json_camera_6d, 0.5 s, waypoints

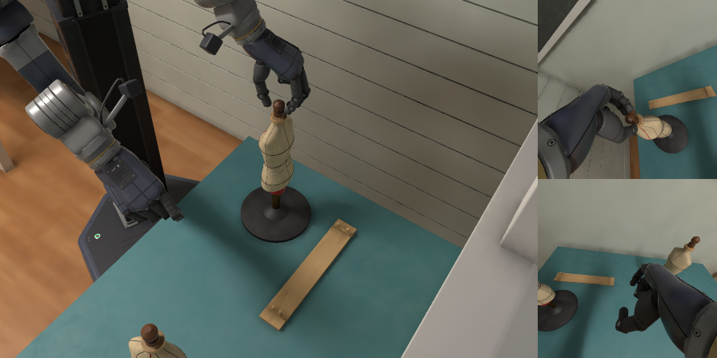R -168 40 902, 34 40 85, 58 63 -52, 30, tips 16 16 107, 16 78 108, 6 44 74, -10 40 66, -22 40 59. L 18 -140 964, 0 65 76, -96 -22 18, 26, tips 15 -26 125, 23 -68 125, 7 -67 126, -10 -41 66, -21 -39 60. Base. Camera 989, 1 -64 -77
{"right": {"position": [-0.168, 0.040, 0.902], "rotation": [0.742, -0.670, 0.020, 0.579, 0.625, -0.523], "gripper": 0.030, "thumb": [0.016, 0.016, 0.107], "index": [0.016, 0.078, 0.108], "middle": [0.006, 0.044, 0.074], "ring": [-0.010, 0.040, 0.066], "little": [-0.022, 0.040, 0.059]}, "left": {"position": [0.018, -0.140, 0.964], "rotation": [-0.287, 0.731, -0.619, -0.958, -0.222, 0.182], "gripper": 0.026, "thumb": [0.015, -0.026, 0.125], "index": [0.023, -0.068, 0.125], "middle": [0.007, -0.067, 0.126], "ring": [-0.010, -0.041, 0.066], "little": [-0.021, -0.039, 0.060]}, "base": [0.000, 0.000, 0.000]}

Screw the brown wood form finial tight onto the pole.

{"right": {"position": [-0.168, 0.040, 0.902], "rotation": [0.742, -0.670, 0.019, 0.579, 0.626, -0.522], "gripper": 0.030, "thumb": [0.015, 0.016, 0.107], "index": [0.016, 0.078, 0.108], "middle": [0.006, 0.044, 0.074], "ring": [-0.010, 0.040, 0.066], "little": [-0.021, 0.039, 0.058]}, "left": {"position": [0.018, -0.138, 0.964], "rotation": [-0.286, 0.730, -0.620, -0.958, -0.222, 0.181], "gripper": 0.013, "thumb": [0.015, -0.032, 0.125], "index": [0.023, -0.060, 0.125], "middle": [0.007, -0.061, 0.126], "ring": [-0.010, -0.040, 0.066], "little": [-0.021, -0.039, 0.059]}, "base": [0.000, 0.000, 0.000]}
